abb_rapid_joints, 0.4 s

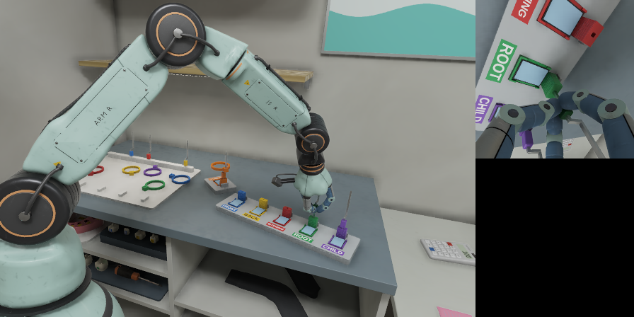R joints 54 30 93 33 38 -60, 383 -460 78, 34 -12 -93, 90 -25 36, 3, tips 0 1 144, 12 7 145, -12 7 145. Torso joints 236. Base. Camera -365 -470 487, 89 28 -35, 31 -95 4
MoveAbsJ [54.1,30.4,92.7,32.7,37.8,-60.4], vmax, fine, tool0;
g_MoveTo 2.8;
Set_thumb [0.0,0.6,143.6];
Set_index [11.6,6.6,144.6];
Set_middle [-12.5,6.9,145.1];
Set_torso [235.6];
Set_base [0.0,0.0,0.0];

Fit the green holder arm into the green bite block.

MoveAbsJ [54.1,30.3,92.6,32.6,37.9,-60.2], vmax, fine, tool0;
g_MoveTo 2.3;
Set_thumb [0.0,-0.4,143.0];
Set_index [12.7,7.3,144.6];
Set_middle [-13.6,7.6,145.1];
